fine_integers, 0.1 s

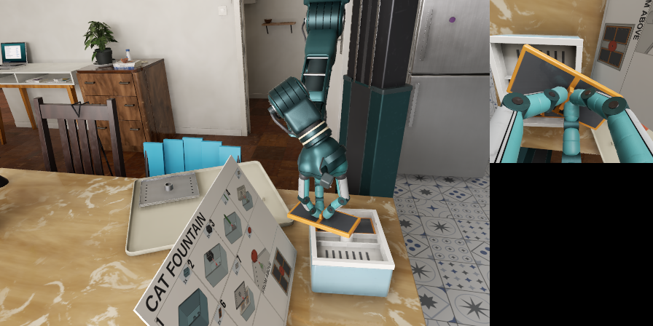R 323 465 174, -1 3 -100, 61 -79 -3, 2, tips 0 -14 152, 5 3 152, -6 3 151. Base. Camera 614 988 592, -22 -86 -46, -96 28 -6
32256,46518,17410,-29498,-9987,-31,167,0,-1409,15182,548,316,15181,-605,349,15118,0,0,0

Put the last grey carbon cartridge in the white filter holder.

31442,49225,16462,-28527,-12448,-244,184,0,18,14452,-1277,-741,13858,1083,-686,13919,2,-1,4
